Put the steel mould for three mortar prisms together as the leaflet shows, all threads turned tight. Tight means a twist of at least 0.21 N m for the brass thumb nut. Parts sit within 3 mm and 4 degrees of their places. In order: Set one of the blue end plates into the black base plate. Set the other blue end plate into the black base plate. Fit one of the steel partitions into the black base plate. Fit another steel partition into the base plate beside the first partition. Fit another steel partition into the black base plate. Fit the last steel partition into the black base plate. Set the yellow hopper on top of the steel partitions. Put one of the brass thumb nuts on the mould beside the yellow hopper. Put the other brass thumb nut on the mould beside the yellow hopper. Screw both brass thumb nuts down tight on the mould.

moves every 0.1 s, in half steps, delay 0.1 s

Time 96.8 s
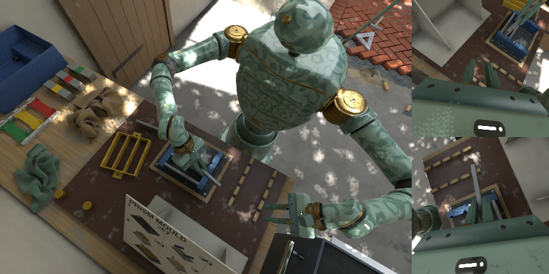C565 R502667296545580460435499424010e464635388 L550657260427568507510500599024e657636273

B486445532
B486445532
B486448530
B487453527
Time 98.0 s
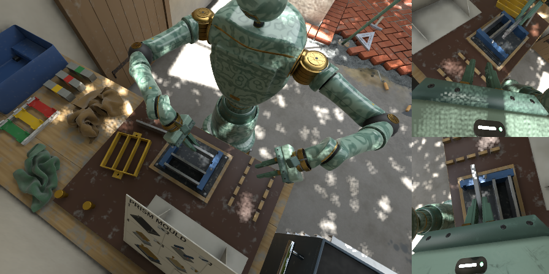C565 R495667318552580469449499414010e440635402 L548657291427568494492501600024e651636326

hold
R500504503
R500512503
R500524503
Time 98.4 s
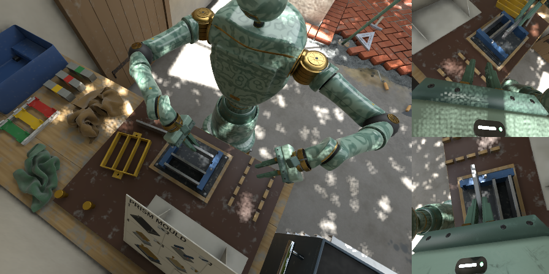C565 R495668318552580469449499414010e440635402 L548657291427568494492501600024e651636326

R497530503
R499526504
R500516503500500497500
R502506501
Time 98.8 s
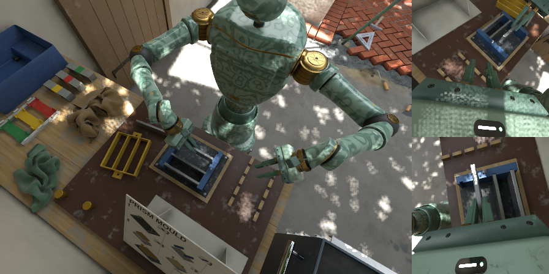C565 R495675318552579469449499414010e439639402 L548657291427568494492501600024e651636326

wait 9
R500494503
hold
hold
R500496503
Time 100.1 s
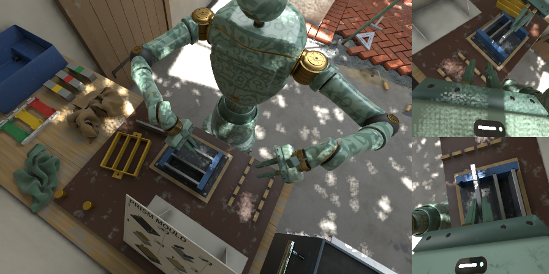C565 R495675318553579469449500414010e439639402 L548657291427568494492501600024e651636326

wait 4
R500504503499502502500
R500514503
R500516503500500500500
R500514503
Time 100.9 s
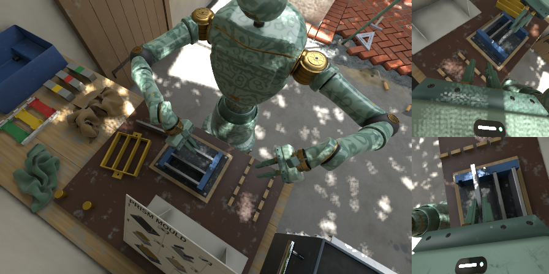C565 R495677318552579468448499414010e439640403 L548657291427568494492501600024e651636326

R500512503
R500512503
R500518503
R500524503
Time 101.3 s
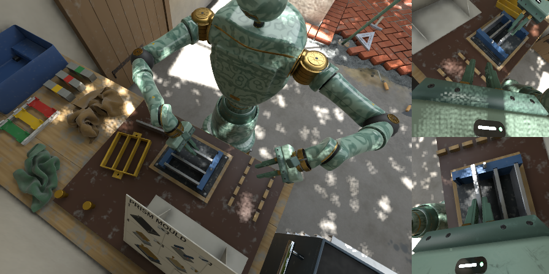C565 R495681318552579468449499414010e439642403 L548657291427568494492501600024e651636326

R500528503
R500526503
R500520503
R500512503
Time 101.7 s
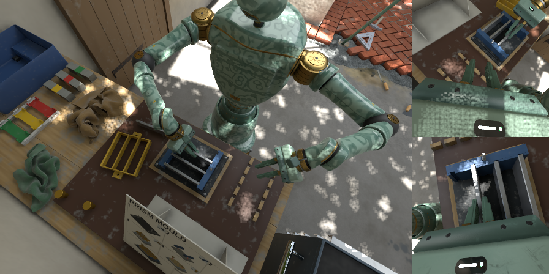C565 R495688318552579468449500414010e439646403 L548657291427568494492501600024e651636326

hold
hold
hold
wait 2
R502502501502500501540
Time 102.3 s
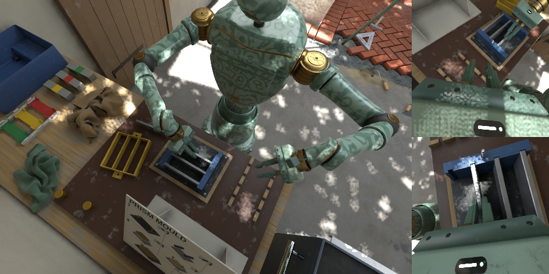C565 R495689318552579468449499414010e439647404 L548657291427568494492501600024e651636326

R502502501502500501540
R502500501502500501536
hold
hold
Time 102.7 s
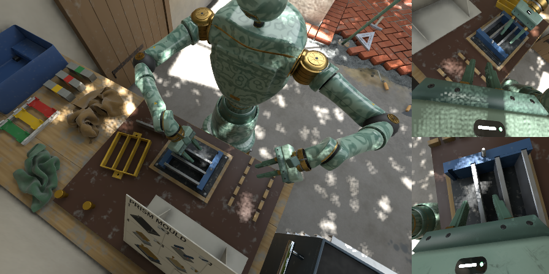C565 R495690318552579469449500414054e440647403 L548657291427568494492501600024e651636326

hold
R497494503
R491486508
R481470513
R469450518
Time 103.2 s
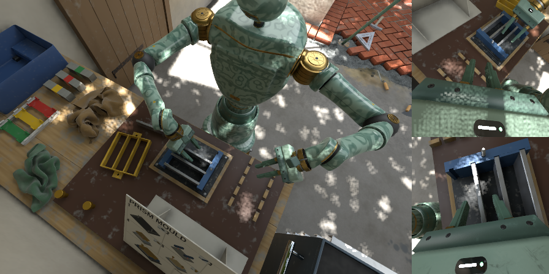C565 R493688319552580469449500414054e439646404 L548657291427568494492501600024e651636326

R457436526500498500500
R450434534500496500500
R439446540500494500500
R427468548500494500500
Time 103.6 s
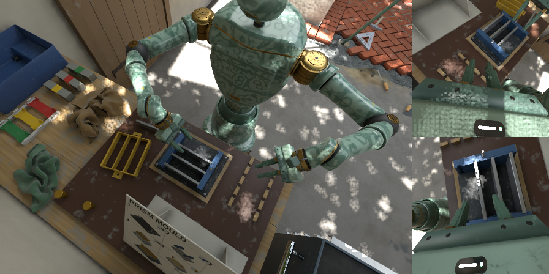C565 R483675325552580469450499413054e434640410 L548657291427568494492501600024e651636326

R419490555500494500500
R415504556501494498500
R417512558501492498500
R418518556500492500500
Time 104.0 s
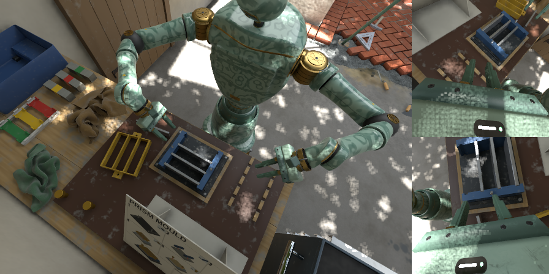C565 R465673337554579472454499411054e428638423 L548657291427568494492501600024e651636326

R419518555500494500500
R418520556502494501500
R423520553502494501500
R430516548500496500500
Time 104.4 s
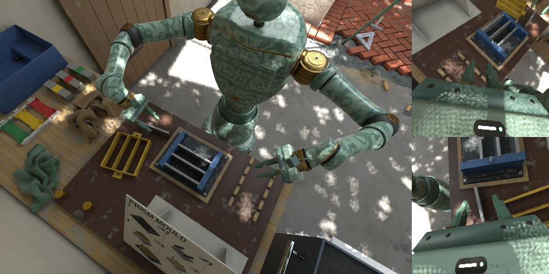C565 R447677349556579474459499409054e424638434 L548657291427568494492501600024e651636326

R443512538501496498500
R461510527
R480504514
hold
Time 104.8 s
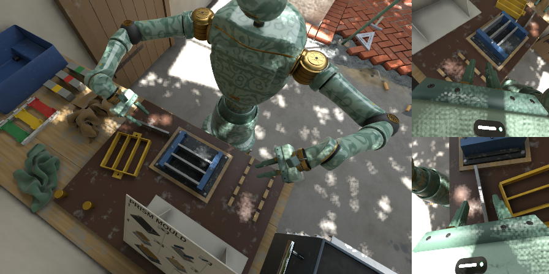C565 R436680356557579476461500408054e423639440 L548657291427568494492501600024e651636326

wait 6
R500500500
hold
hold
hold
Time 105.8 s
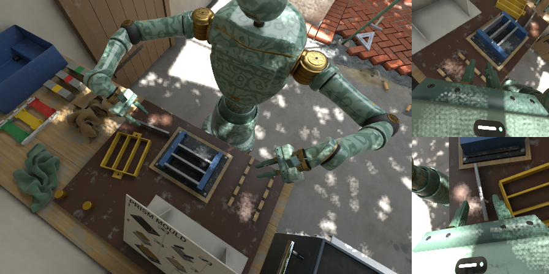C565 R436680356557579476461500408054e423639440 L548657291427568494492501600024e651636326

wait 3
R505508497500498500470
R514518493
R524530487
R531538485
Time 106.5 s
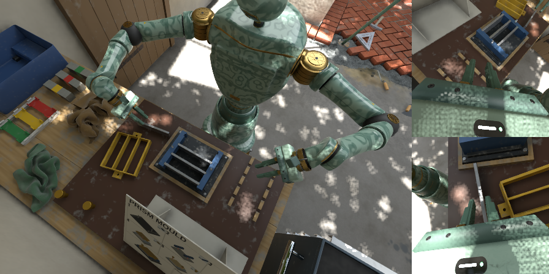C565 R438683355557579476462500408024e423639439 L548657291427568494492501600024e651636326

R532540488
R528538489
R521528491
R515520495
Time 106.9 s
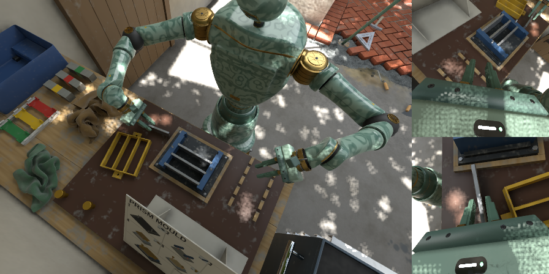C565 R444692352557579477462500408024e424644437 L548657291427568494492501600024e651636326

R510510498
hold
hold
hold
R500498500500498500476
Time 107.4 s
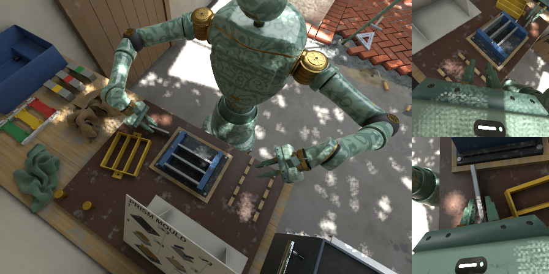C565 R446694351557579476462500408024e425645436 L548657291427568494492501600024e651636326

hold
hold
hold
R500494503
R500482503
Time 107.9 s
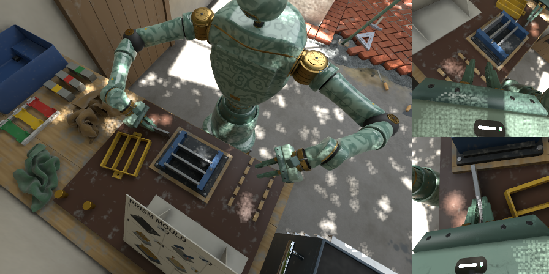C565 R446694351557579477463500407010e425645436 L548657291427568494492501600024e651636326

R500460500
R500434500499502502500
R511420496499504502500
R530420489498506499500
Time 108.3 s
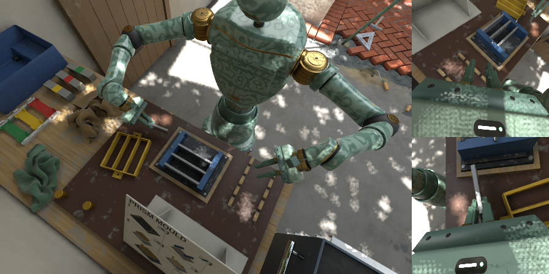C565 R446684351556579476461499408010e424642437 L548657291427568494492501600024e651636326

R552438479498506499500e501476483
R576464470501506498500e505488475
R588486465501506498500e507500467
R592496463498506499500e510506461
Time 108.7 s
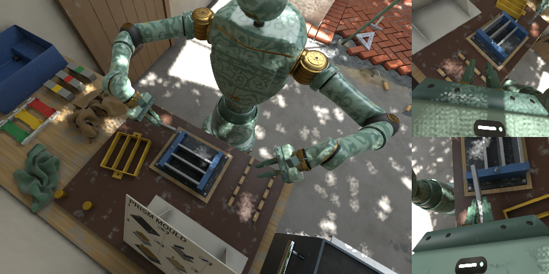C565 R459674346555579474457500410010e424637434 L548657291427568494492501600024e651636326

R591500464498506499500e512508458
R591500464498506499500e516508453
R591502464498506499500e520508449
R591504464498506499500e524506444
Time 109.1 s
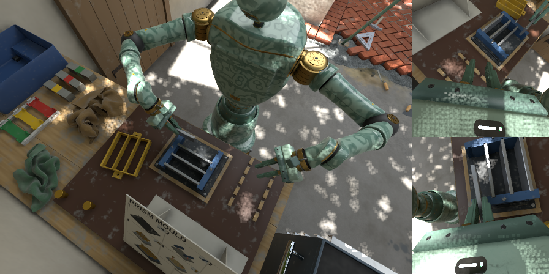C565 R479674337554579471453500412010e427639424 L548657291427568494492501600024e651636326

R587504466500504500500
R578502470500504500500
R562502477498504499500
R541500485
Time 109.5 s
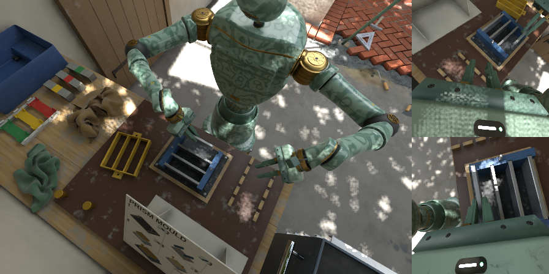C565 R497676330553579469450500414010e433640412 L548657291427568494492501600024e651636326

R522498493
hold
hold
hold
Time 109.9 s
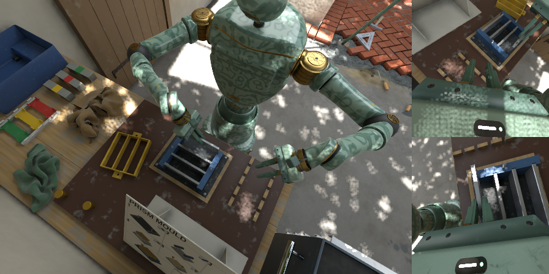C565 R501676328553579469449500414010e435641408 L548657291427568494492501600024e651636326

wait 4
R500504503499502502500
R500510503
R502512501
R502512501
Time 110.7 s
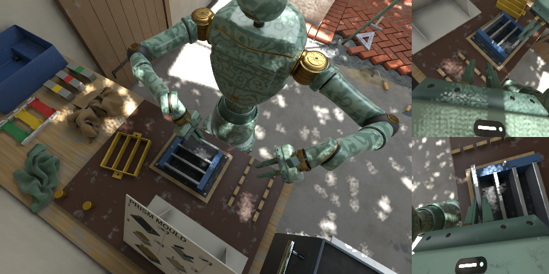C565 R501678329552579468448499414010e435641408 L548657291427568494492501600024e651636326

R500512503
R500514503
R500520503
R500524503
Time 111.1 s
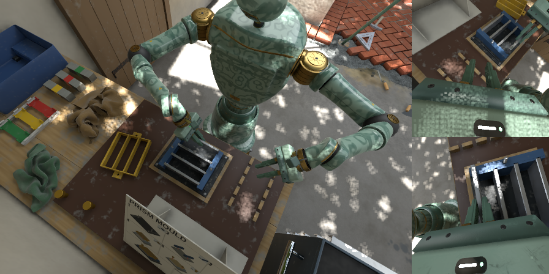C565 R501682328552579468449499414010e435643409 L548657291427568494492501600024e651636326

R500526503
R500524503
R500518503
R500512503
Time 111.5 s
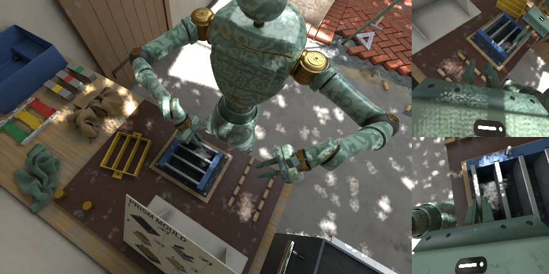C565 R501688328552579468449499414010e436646409 L548657291427568494492501600024e651636326

hold
hold
hold
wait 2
R502502501502500501540
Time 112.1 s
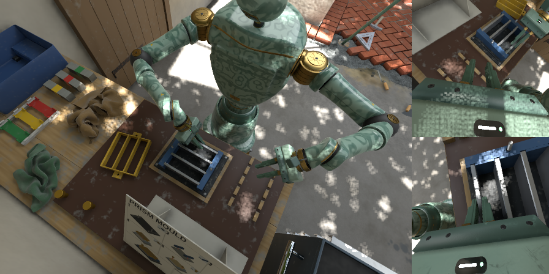C565 R501690328552579468449499414010e436647409 L548657291427568494492501600024e651636326

R502502501502500501540
R500500500500502500530
hold
R496494505
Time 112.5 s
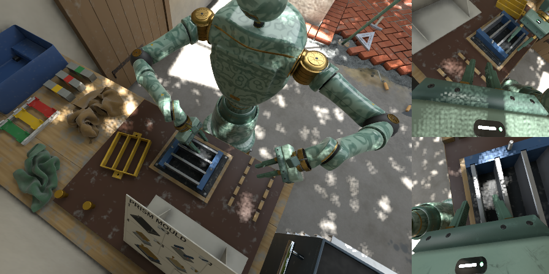C565 R501690328552579468448499414054e436647409 L548657291427568494492501600024e651636326

R491484508
R480466512
R467448520500504500500
R458438522498514499500
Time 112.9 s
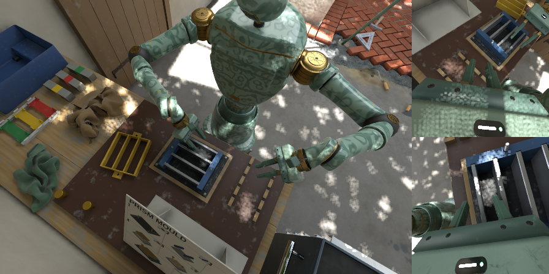C565 R498685330552579468448499415054e434646411 L548657291427568494492501600024e651636326

R455438522498526499500
R450448515497534497500
R444470510497536497500
R436486504497536497500
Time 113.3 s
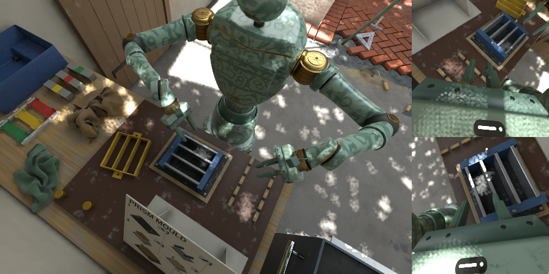C565 R487673334545578456431498428054e429640421 L548657291427568494492501600024e651636326

R432496500497536497500
R430504498498534499500
R426508497497534500500
R423510498496536499500
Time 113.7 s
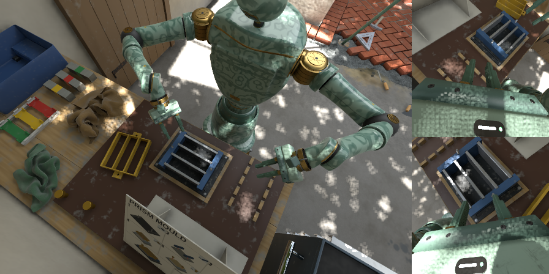C565 R472673334532576444414499449054e425640430 L548657291427568494492501600024e651636326

R423512498496536499500
R423514498497536500500
R423516495497536500500
R422516496496536499500
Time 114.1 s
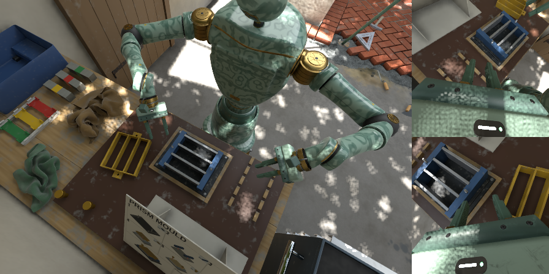C565 R455676333516574435403498474054e424641437 L548657291427568494492501600024e651636326

R422514499496536499500
R422514499497536500500
R422514496497536500500e499500510
R426514497497534500500
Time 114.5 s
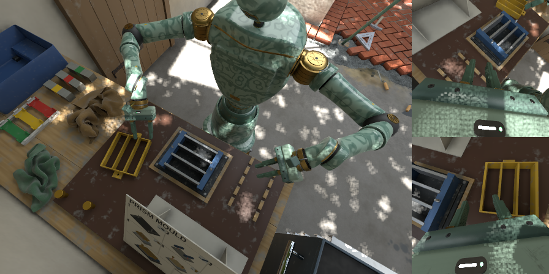C565 R437679332498572431400499502054e423643441 L548657291427568494492501600024e651636326

R432514500496532502500
R443512502497526500500
R460506500497518500500
R479502500499510502500
